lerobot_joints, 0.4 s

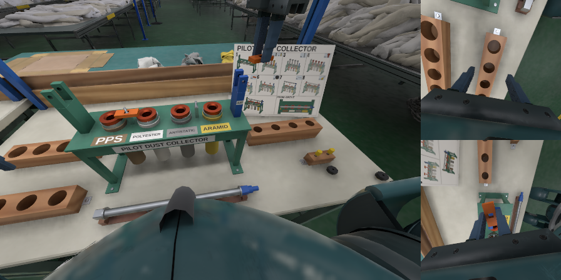R joints 135 36 -109 88 -55 101 124, 443 -189 342, 0 0 -100, -97 -25 0, 23. L joints 119 95 -103 120 -84 105 -64, 316 430 164, 1 0 -100, -100 0 -1, 70. Torso joints 264. Base. Head -10 48. Camera 107 -13 450, 66 -11 -75, -17 -99 0
{"right_j1.pos": 135.3, "right_j2.pos": 36.3, "right_j3.pos": -108.8, "right_j4.pos": 87.7, "right_j5.pos": -54.9, "right_j6.pos": 101.4, "right_j7.pos": 124.4, "right_grip.pos": 21, "left_j1.pos": 119.4, "left_j2.pos": 94.9, "left_j3.pos": -103.2, "left_j4.pos": 120.0, "left_j5.pos": -84.2, "left_j6.pos": 104.7, "left_j7.pos": -64.1, "left_grip.pos": 64, "t1.pos": 263.9, "forward.pos": 0.0, "left.pos": 0.0, "turn_left.pos": 0.0, "pan.pos": -9.6, "tilt.pos": 48.3}

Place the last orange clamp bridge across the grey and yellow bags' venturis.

{"right_j1.pos": 135.1, "right_j2.pos": 22.6, "right_j3.pos": -107.3, "right_j4.pos": 84.4, "right_j5.pos": -49.5, "right_j6.pos": 96.6, "right_j7.pos": 142.8, "right_grip.pos": 16, "left_j1.pos": 119.4, "left_j2.pos": 95.0, "left_j3.pos": -103.2, "left_j4.pos": 120.0, "left_j5.pos": -84.2, "left_j6.pos": 104.7, "left_j7.pos": -64.1, "left_grip.pos": 64, "t1.pos": 264.1, "forward.pos": 0.0, "left.pos": 0.1, "turn_left.pos": 0.0, "pan.pos": -9.6, "tilt.pos": 48.3}
